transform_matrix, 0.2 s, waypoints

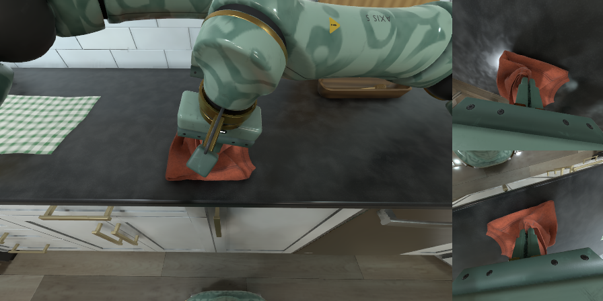R 402 32 255, 21 24 -95, 0 97 25, 4. L 532 33 256, -18 20 -96, 0 -98 -21, 2. Base. Head 0 50. Camera 192 0 507, 64 0 -77, 0 -100 0
right matrix: -0.978 0.001 0.210 0.402 0.053 0.970 0.239 0.032 -0.204 0.245 -0.948 0.255; gripper: 0.004
left matrix: 0.983 0.002 -0.183 0.532 0.040 -0.979 0.202 0.033 -0.178 -0.205 -0.962 0.256; gripper: 0.002
base: 0.000 0.000 0.000
head: 0.000 0.873

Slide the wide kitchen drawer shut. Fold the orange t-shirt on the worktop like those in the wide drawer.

right matrix: -0.978 0.001 0.210 0.402 0.062 0.958 0.282 0.020 -0.201 0.288 -0.936 0.247; gripper: 0.000
left matrix: 0.983 0.002 -0.183 0.532 0.045 -0.972 0.231 0.022 -0.177 -0.235 -0.956 0.248; gripper: 0.000
